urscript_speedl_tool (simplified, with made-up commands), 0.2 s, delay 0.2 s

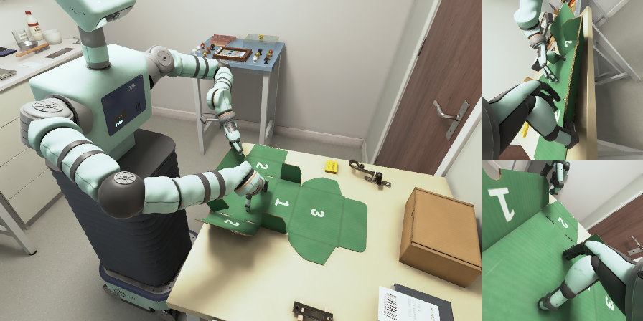R 52 664 620, 3 100 2, 51 -3 86, 81, tips 13 -10 102, 18 89 104, 3 90 106. L -10 634 819, 20 98 -3, -41 12 90, 29, tips 13 -11 91, 13 -68 91, 5 -37 63. Base. Camera 677, 1 63 77, 100 -1 0

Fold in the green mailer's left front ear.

right: speedl(in_tool([0.000, 0.000, 0.000, 0.00, 0.00, 0.00]), a=5)
right: rq_move(27)
right: set_thumb([0.000, 0.000, 0.000])
right: set_index([0.000, 0.000, 0.000])
right: set_middle([0.000, 0.000, 0.000])
left: speedl(in_tool([-0.031, -0.037, -0.008, 0.06, 0.11, 0.38]), a=5)
left: rq_move(163)
left: set_thumb([0.000, 0.000, 0.000])
left: set_index([0.000, 0.000, 0.000])
left: set_middle([0.000, 0.000, 0.000])
set_base([0.000, 0.000, 0.00])
